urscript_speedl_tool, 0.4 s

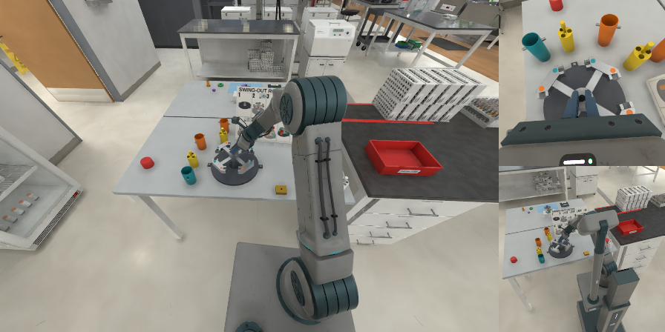R -78 566 580, -59 80 13, 22 0 98, 12. Base. Head 6 50. Camera 689, 0 76 64, 100 0 0

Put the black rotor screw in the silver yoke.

speedl(in_tool([-0.002, -0.002, 0.003, -0.01, -0.01, -0.01]), a=5)
rq_move(191)
set_base([0.000, 0.000, 0.000])
set_head([0.00, 0.00])
